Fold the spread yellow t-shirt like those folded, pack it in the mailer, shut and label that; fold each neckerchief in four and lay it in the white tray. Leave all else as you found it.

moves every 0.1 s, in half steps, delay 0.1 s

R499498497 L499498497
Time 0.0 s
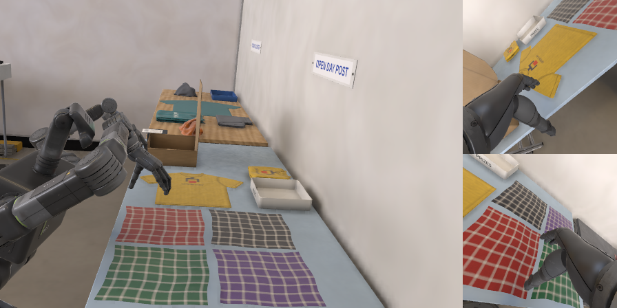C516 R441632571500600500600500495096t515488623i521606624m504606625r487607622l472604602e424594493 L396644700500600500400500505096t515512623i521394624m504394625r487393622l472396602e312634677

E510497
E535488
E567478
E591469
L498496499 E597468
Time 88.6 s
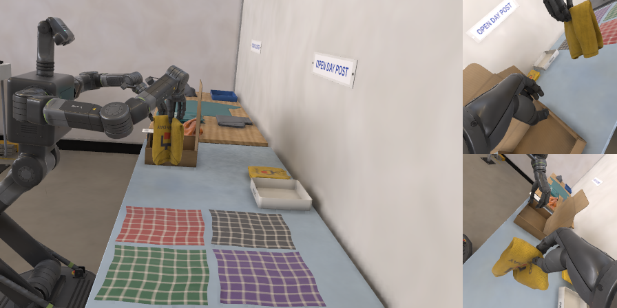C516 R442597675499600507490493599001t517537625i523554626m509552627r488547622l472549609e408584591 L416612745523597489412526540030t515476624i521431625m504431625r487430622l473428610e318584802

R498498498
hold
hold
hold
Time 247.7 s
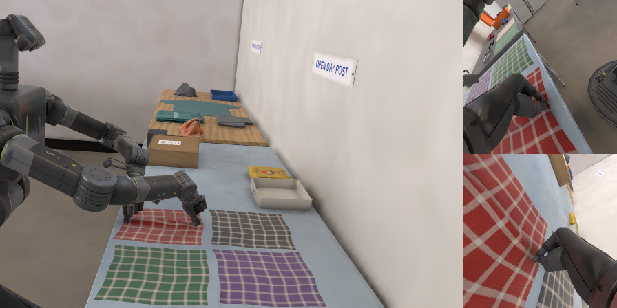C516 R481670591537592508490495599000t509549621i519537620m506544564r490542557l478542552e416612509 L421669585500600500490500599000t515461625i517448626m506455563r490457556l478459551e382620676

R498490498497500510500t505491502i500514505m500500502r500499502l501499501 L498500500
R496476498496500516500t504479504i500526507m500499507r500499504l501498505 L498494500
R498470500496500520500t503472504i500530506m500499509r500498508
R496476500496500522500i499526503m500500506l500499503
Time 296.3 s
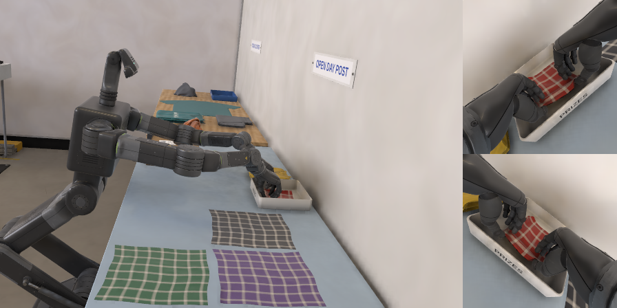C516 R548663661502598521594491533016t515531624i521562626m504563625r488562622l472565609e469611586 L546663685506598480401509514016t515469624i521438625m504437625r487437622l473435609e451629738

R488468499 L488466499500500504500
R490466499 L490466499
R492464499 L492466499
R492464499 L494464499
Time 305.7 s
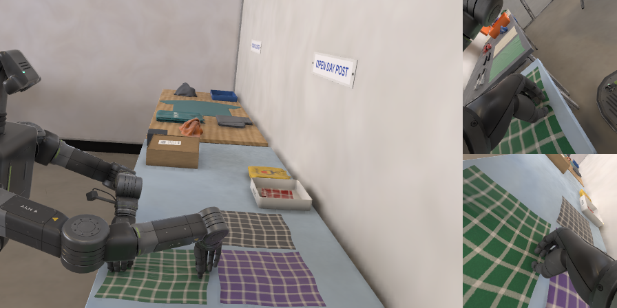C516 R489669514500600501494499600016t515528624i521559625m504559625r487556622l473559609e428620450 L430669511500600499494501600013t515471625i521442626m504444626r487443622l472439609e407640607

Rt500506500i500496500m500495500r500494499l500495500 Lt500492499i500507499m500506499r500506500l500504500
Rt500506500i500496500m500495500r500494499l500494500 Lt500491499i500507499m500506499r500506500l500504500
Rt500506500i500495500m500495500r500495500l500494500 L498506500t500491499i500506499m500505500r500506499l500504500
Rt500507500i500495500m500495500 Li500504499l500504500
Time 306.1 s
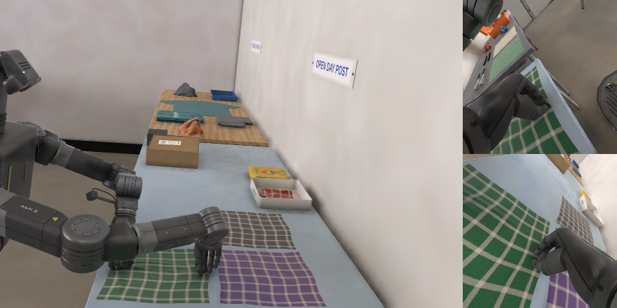C516 R489669514500600501494499600006t515533625i521554625m504553625r487549621l472552610e428620450 L430669511500600499494501600001t515466625i521450625m504451625r487450622l472444609e407640607

Rt500507500i500495500m500495500 Ll500505500
Rt500508499i500495499m500496500 Lt502483494i499508497m501504497l501505500
Rt501508499i500496499m500497500 Lt503470488i498514494m501508496
Rt501508499 L498506502500500500500t505461480i498520490m501510494
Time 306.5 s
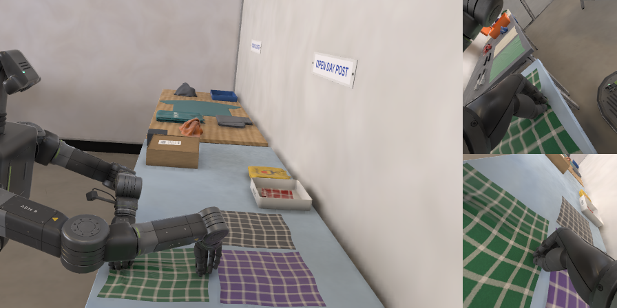C516 R489669514500600501494499600000t514539625i521550625m504548626r487547622l472549609e428620450 L430669510500600498494502600000t515464625i521451625m504452625r487453621l472450609e407640607

Lt505462481l500501500
Rt501510496i499495498m500497498 Li495516492m501511494
Rt503523490i498488495m501494496
Rt505534482i497481491m501490494
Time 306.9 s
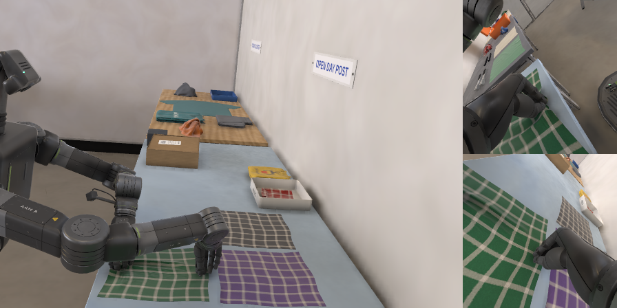C516 R489669514500600501494499600000t514541625i521550625m504547626r487547622l472549609e428620450 L430669510500600498494502600000t513457623i521453624m503452626r487453621l472451609e407640607

Rt505536481i498480490 Li497517491
Rt505534482 Lt507474485
Ri497479490
R498504500500500500500
hold
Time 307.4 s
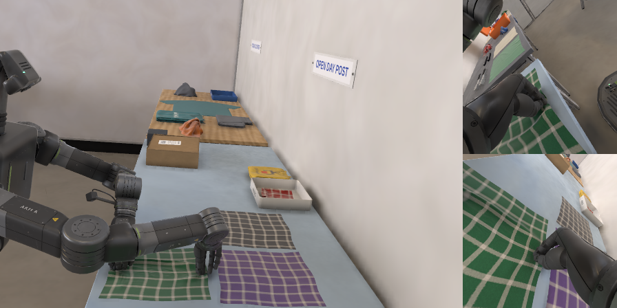C516 R489669514500600502494498600000t516544624i521551626m507546625r487547622l472549609e428620450 L430669510500600498494502600000t513452622i521455624m503454625r487453621l472451609e407640607

hold
R498494506498500500500t504532482i497479490r500501500e504490502 L500492502502500500500t506475486i497514493m502508496r500499500
R495482510496500500500t502519490i499492497m497500498r499508501l498507501 L500482500504500500500t505487493i499505497m501501498r499492502l498493502
R495472516t500492499i500510500m497517501r499519501l498519502 L502472498t503514502i500485502m501484501r499483502l497483502
R493468517t499472501i500526500m499527501r500528500l500526500 L500468498t503529503i501471502m501469502r498472500l500472500
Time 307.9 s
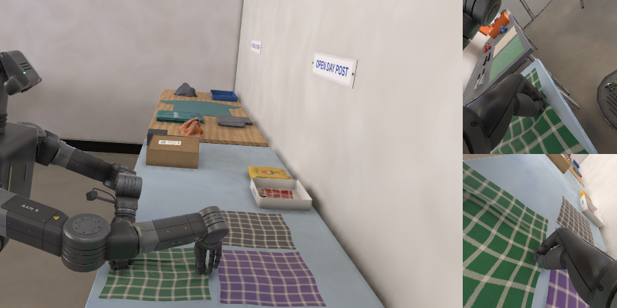C516 R489668515500600501494499600000t516545624i522552626m506547625r487549622l472551610e429618450 L430668511500600500494500600000t513452621i522454624m502453625r487451622l472450610e408640606

R493476513t499469502i501524499m499527502r500519499l502523498 L498478500t502532504i499472502m501473502r501479500
Rt499479501i499517499m499516500r501509499 Li499481499m501484499r502490499
Rm499507499r501506499l501506499 Lt500509500i499492499r502494499l501494499
hold
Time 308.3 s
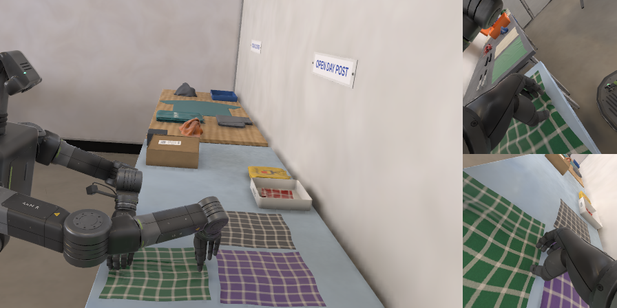C516 R489664517500600500494500600044t515517625i522577626m504576626r487574622l472579609e429616451 L430664510500600500494500600042t515481625i522425626m503423626r487425622l472422610e409637605

hold
Rr500501500
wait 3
R498498502
hold
hold
R496508504t500498500i500502500m500502500r500502500l500502500 L500508500t500495500i500505500m500505500r500505500l500505500
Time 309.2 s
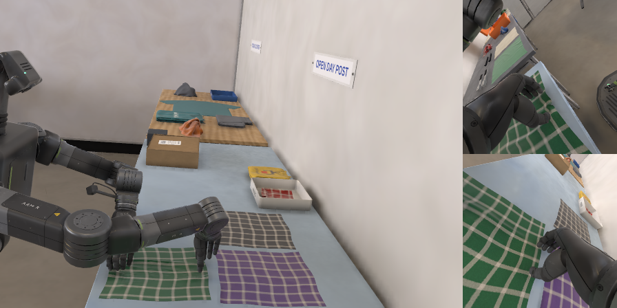C516 R489664517500600500494500600048t515515624i521578625m504579625r488579621l472581609e429616451 L430664510500600500494500600048t515484624i521422625m504422625r488421622l472419609e409637605

R495516508 L500516498
R495520508 L500520498t500499500i500501500m500501500r500505500
R498516504 L500514498t500492499i500503500m500501500
R498512500 L500512500t500499500i500502500m500502500
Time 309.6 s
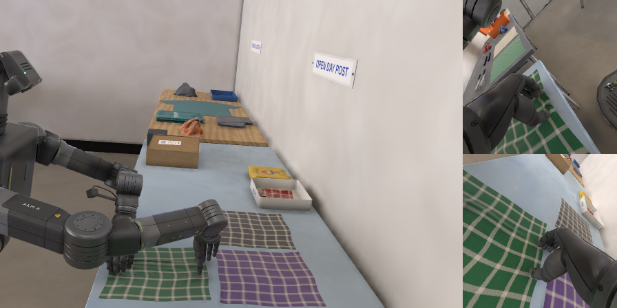C516 R488667518500600500494500600051t515514624i521580625m504580625r488581621l472582609e429618451 L430667510500600500494500600040t515480624i521426625m504426625r488426622l472424609e409639605

R496510500 L498512500t500495500i500504500r500505500l501505500
R496506500 Lt501489498i500507499m500505499r500506500l501507500
Lt500502500i500499500m501500500r500498500l500499500
R498502500t501500500 L498502502m500499500
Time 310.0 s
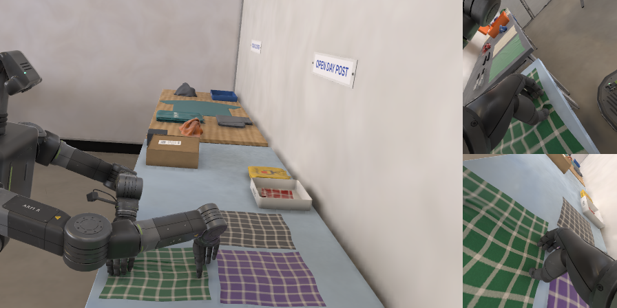C516 R488669518500600500494500600052t514513624i521580625m504580625r488581621l472583609e429619451 L431669510500600500494500600030t515474624i521430625m504428625r488431622l473428609e408640605

Li500495501r500496500
Lt500504501i500496501
Lt500503501i500496501
Rt501504500i500497500m500497500r500497500l500496500 Lt500497500i500502500m500503500r500503500l500503500
Rt501505500i500495500m500495500r500495500l500495500 Lt500495500i500505500m500504500r500505500l500505500
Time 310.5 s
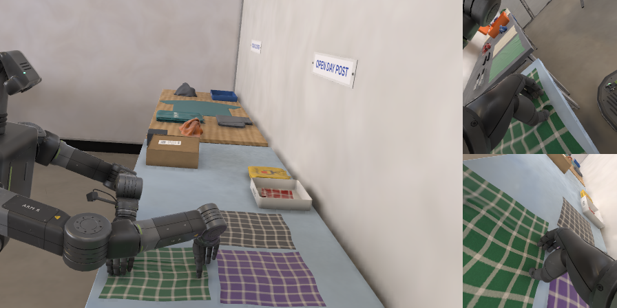C516 R488669518500600500494500600052t514513624i521580625m504580625r488581621l472583609e429619452 L430669510500600500494501600036t515479624i521428626m504428625r488427622l472425609e408640605

Ri500495500l500495500 Lt500495500i500506500m500504500r500505500l500505500
Rt500505500i500495500m500495500r500495500l500495500 Lt500495500i500505500m500504500r500505500l500505500
Ri500495500m500496500r500495500l500494500 Lt500496500i500506500m500504500r500505500l500505500
Rt500504500i500495500m500496500r500495500l501495500 Lt500495500i500506500m500504500r500505500l500505500
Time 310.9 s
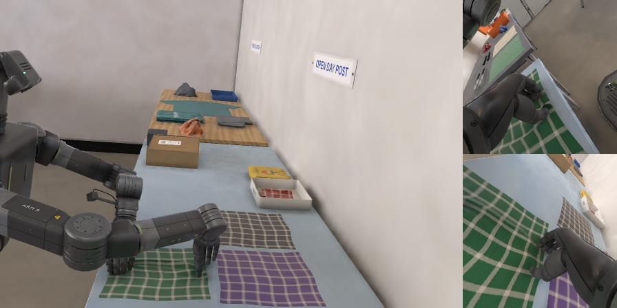C516 R488669518500600500494500600043t515517624i521575625m504575625r488575621l472576609e429619452 L430669510500600500494500600026t515474624i521433626m504432625r488432622l472430609e408640605

Rt500505500i500495500m500496500r500495500l501495500 Lt500495500i500506500m500504500r500505500l501506500
Ri500495500m500496500r500496500l500495500 Lt500495500i500506500m500504500r500505500l501506500
Rt500505500i500495500m500496500r500496500l500495500 Lt500495500i500506500m500504500r500505500l500506500
Rt500505500i500495500m500496500r500496500l500495500 Lt500495500i500506500m500505501r500505500l500505500
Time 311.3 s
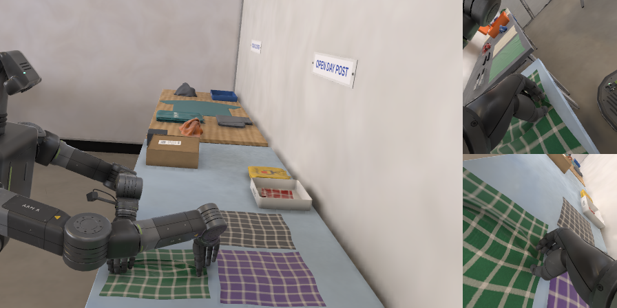C516 R488669518500600500494500600033t515521625i521569625m504569625r488569621l473569609e429619452 L430669510500600500494500600015t515469625i521440626m504437625r488439622l473438609e408640605

Rt500505500i500495500m500496500r500496500l500495500 Lt500495500i500506500m500505500r500505500l500505500
Rt500506500i500495500m500496500r500496500l500495500 Lt500495500i500506500m500505500r500505500l500506500
Rt500506500i500495500m500496500r500496500l500495500 Lt500494500i500507499m500506500r500505500l500506500
Rt500506500i500495500m500496500r500496500l500495500 Lt500494499i500506498m500505500r500505500l500506500
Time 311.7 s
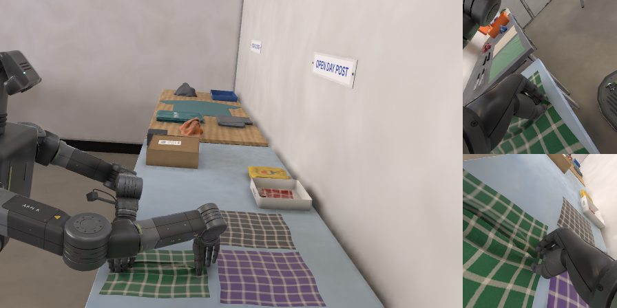C516 R488669518500600500494500600023t515526625i521562625m504564625r488564621l472563609e429619452 L430669510500600500494500600004t515464625i521447626m504444625r488445622l472445609e408640605

Rt500506500i500495500m500496500r500495500l500495500 Lt500492499m500506499r500505500
Rt501506500i500494500m500496500r500495500l500495500 Lt500497499i499502499m500506499r500505500
Rt501506500i500494500m500495500r500495500l500495500 Lt500496499m500504500
Rt500506500i500494500r500495500l500495500 Lt501491498i499505499m501502499
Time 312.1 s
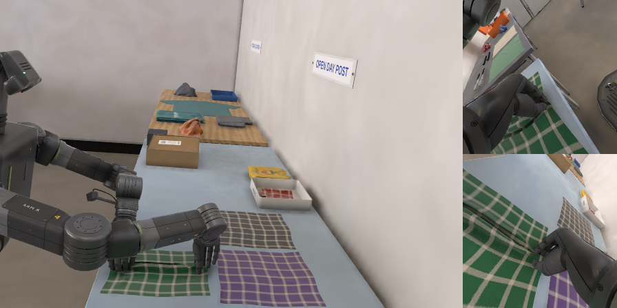C516 R488669518500600500494500600010t515532625i521556626m504559625r488558621l472556609e429619452 L430669510500600500494500600000t515462626i522448626m503449626r488452622l472451610e408640605

Rt500506500i500494499m500495500r500495500l501495500 Lt501486496i499507498m501502498
Rt500506499i500494498m500495500r500495500l501496500
Rt500508499m500495500r500495500 Li499508497
Rt500503499m500495500r500495500
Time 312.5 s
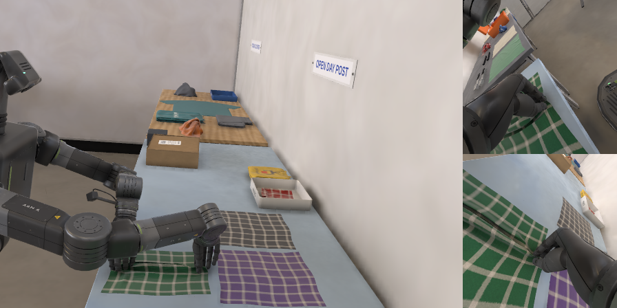C516 R488669518500600500494500600001t515537625i521551626m504554625r488552622l472550609e429619452 L430669510500600500494500600000t515461626i521448626m504448626r488453622l472451609e408640605

Rt500503499m500494499
Rt501508498i499497499m501498499
Rt501513496i499495498m501498498
Rt501515496
hold
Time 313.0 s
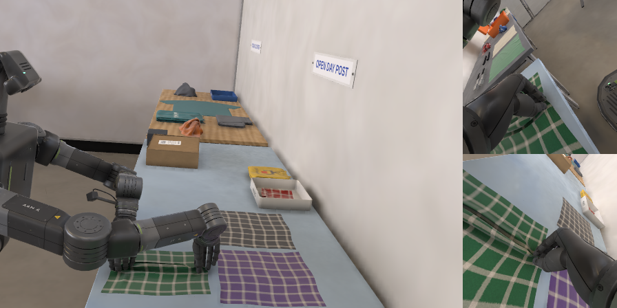C516 R488669518500600500494500600000t515538625i521551626m504552626r488547622l473549609e429619452 L430669510500600500494500600000t515461625i521448626m504448626r488453622l472451609e408640605

hold
R498502500 L498502502
R498488502t502518493i499490496m500495497 L498488502t502482493i499511496m500505497
R498470504500498500500t503525490i498487495m500493497 L498472506500498500500t503475490i499515494m500507496
R500448506500496500500i498486495m500493497 L497448510500496500500
R497434510500496500500 L497436516500496500500
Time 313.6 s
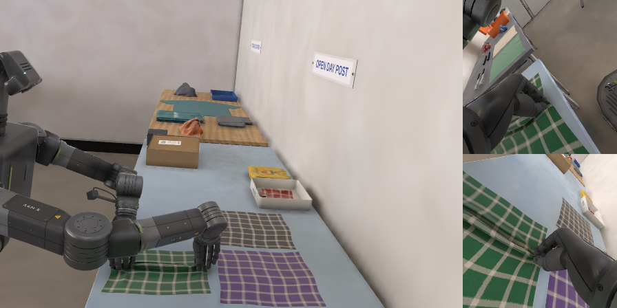C516 R488667518500600500493500600000t515540625i521552626m504551625r488547622l473549609e429618452 L431667510500600500493500600000t515461625i521448626m504449625r488453622l472451609e409639605

R497430516500496500500t503524490i500485494e507460517 L496432520500496500500
R496436520500496500500m501493497 L496438524500496500500
R498442524 L496440526
R498446526 L495444532t502475490
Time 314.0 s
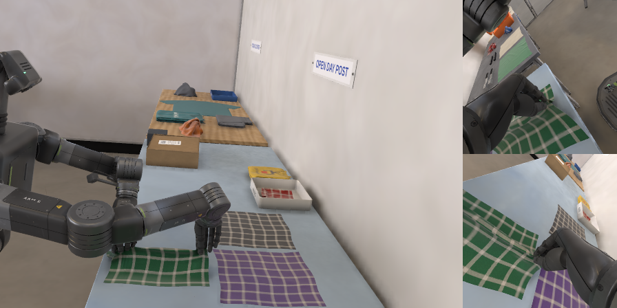C516 R488654521500600500490500600000t515540625i521552626m503551626r488547622l473549609e430611454 L430655514500600500490500600000t515460625i522448626m503449625r488453622l472451609e410633608

R495446534 L495448538
R495450540 L492450544e495470534
R494452548 L494452550
R494454552 L493454556
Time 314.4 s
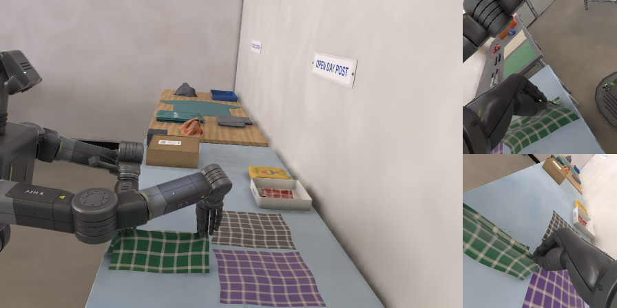C516 R488644527500600500490500600000t515540625i521552626m504551626r488547622l473549609e431606459 L429644521500600500490500599000t515460625i522447626m503449625r488453622l472451609e410627613

R493456560 L493458560
R493462562 L493462562
R494470552 L494470552
R495480536 L495480540
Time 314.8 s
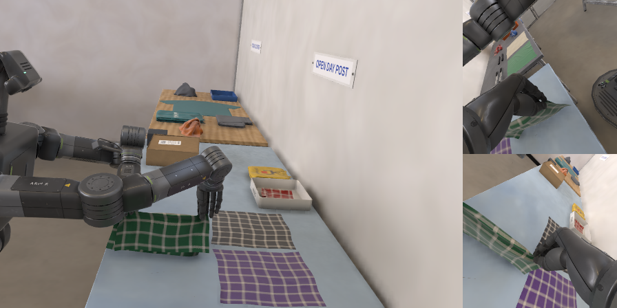C516 R487636539500600500490500600000t515540625i521552626m504551626r488547622l473549609e432601470 L428636532500600500490500600000t515460625i522447626m503449625r488453622l472451609e406623622

R497488518 L496490520
R498494506
hold
hold
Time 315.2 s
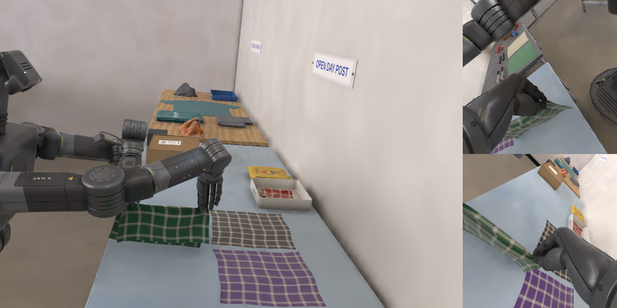C516 R486633544500600500490500600000t515540625i521552626m504551626r488547622l473549609e431599475 L428633538500600500490500600000t515460625i522447626m503449625r488453622l472451609e404622625

hold
hold
hold
R498500496
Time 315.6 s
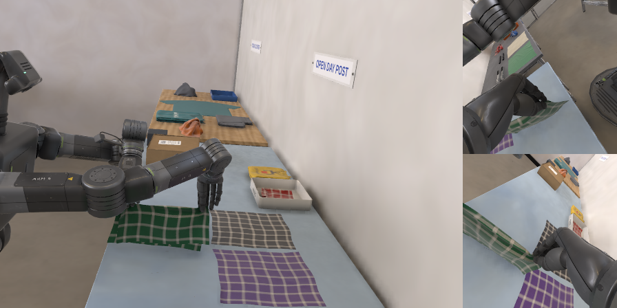C516 R486633544500600500490500600000t515540625i521552626m504551626r488547622l473549609e431599475 L428633538500600500490500600000t515460625i522447626m503449625r488453622l472451609e404622625

hold
hold
hold
hold
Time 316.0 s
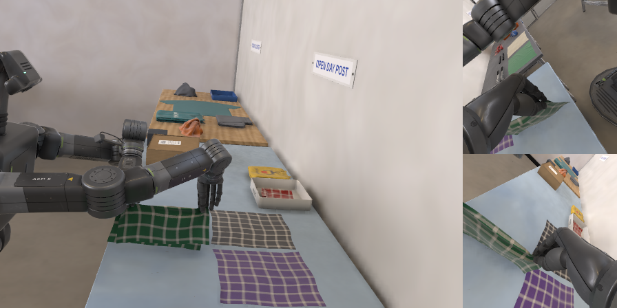C516 R486634544500600500490500600000t515540625i521552626m504551626r488547622l473549609e431599474 L428634538500600500490500600000t515460625i522447626m503449625r488453622l472451609e404622625

R499506490502500500500 L499506492502500500500
R501516482506500500500 L501516482504500500500
R504528470510500501500e503522466 L504528472508500501500
R507532464512500499500 L505534464510500501500
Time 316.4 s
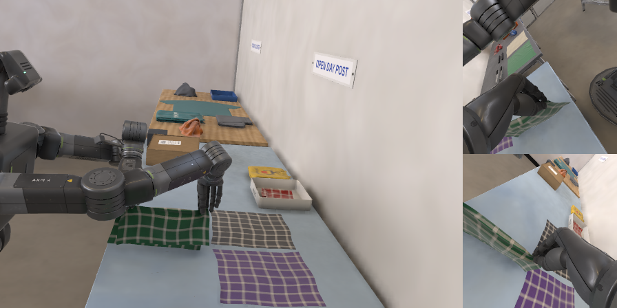C516 R486635542500600501490499600000t515540625i521552626m504551626r488547622l473549609e432601472 L428635537500600501490499600000t515460625i522447626m503449625r488453622l472451609e405622624

R505536458514500499500 L503536460510500501500
R503536458516500501500 L501536458510500501500
R501536458514500501500 L499536458510500501500
R501536458514500501500 L499536458510500501500
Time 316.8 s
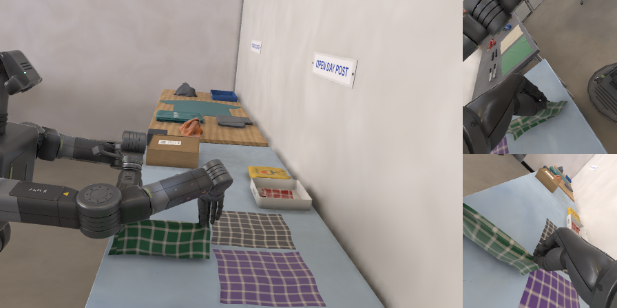C516 R488642535499599511490489599000t515540625i521552626m504551626r488547622l473549609e432607463 L429642530499600508490492599000t515460625i522447626m503449625r488453622l472451609e409624617

R499534458514500501500 L501536460510500499500
R501536458516500501500 L501534460510500499500
R501534460516500501500 L501534460510500501500
R501536460514500501500 L499536460510500501500
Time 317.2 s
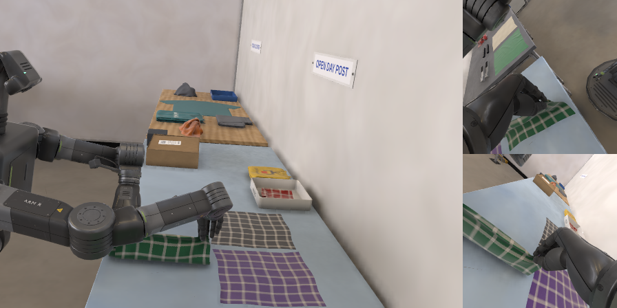C516 R489650527498598521490479597000t515540625i521552626m504551626r488547622l473549609e430615454 L430650522499599515490485598000t515460625i522447626m503449625r488453622l472451609e413625608

R501534458514500501500 L501536460510500501500
R501536460514500501500e490526479 L499536460510500499500
R501536458512500501500 L501534460508500499500
R501534460508500501500 L499534460506500500500
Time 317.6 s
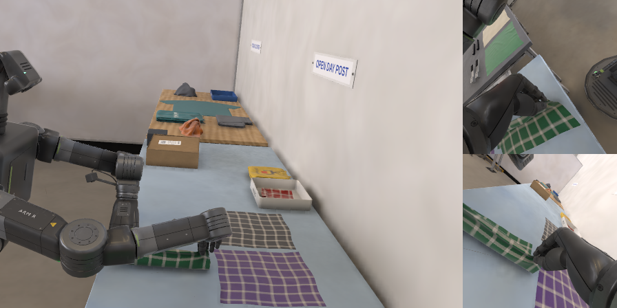C516 R489657519497595531491469595000t515540625i521552626m504551626r488547622l473549609e428622448 L431657514498597522491478597000t515460625i522447626m503449625r488453622l472451609e416626599

R501534460506500500500 L501534460506500500500
R501530464506500500500 L501532462
R500524470506500500500 L500524470502500500500
R500516478 L500516478502500500500
